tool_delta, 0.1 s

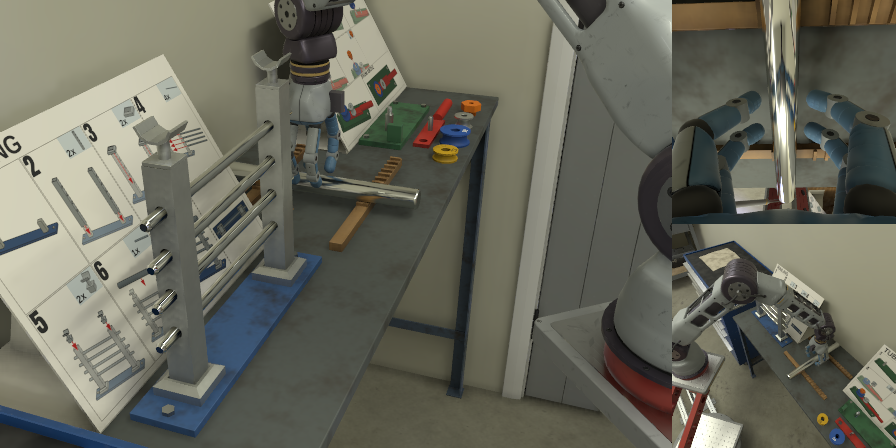R -38 486 1088, 1 100 -1, 34 1 94, 42, tips 19 -29 146, 18 29 146, -18 29 147, -18 -29 146. Base. Camera 539, 0 47 88, 100 0 0

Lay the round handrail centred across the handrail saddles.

R500500516499501500501t500500500i500499500m500501500r500500500 B500500500
